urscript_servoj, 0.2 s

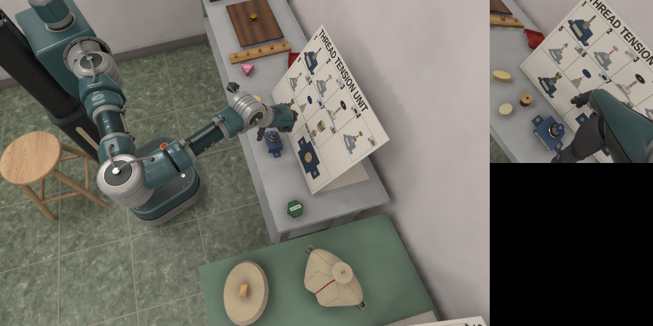R joints 87 105 -86 108 87 -53 6, 417 -491 904, 0 1 -100, 100 -3 0, 96, tips 15 -11 123, 23 104 125, 6 104 125, -10 40 66, -21 39 60. Torso joints 592. Base. Camera 82 -878 1690, 22 39 -89, 82 -57 -5
servoj([1.5136, 1.8348, -1.5027, 1.8932, 1.5235, -0.9327, 0.1110])
rq_move(0)
set_thumb([0.015, -0.011, 0.123])
set_index([0.023, 0.104, 0.125])
set_middle([0.006, 0.104, 0.125])
set_ring([-0.010, 0.040, 0.066])
set_little([-0.021, 0.039, 0.060])
set_torso([0.592])
set_base([0.000, 0.000, 0.0000])

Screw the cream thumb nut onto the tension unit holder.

servoj([1.5134, 1.8346, -1.5015, 1.8962, 1.5215, -0.9337, 0.1150])
set_thumb([0.015, -0.006, 0.124])
set_index([0.024, 0.102, 0.126])
set_middle([0.007, 0.102, 0.125])
set_ring([-0.010, 0.040, 0.065])
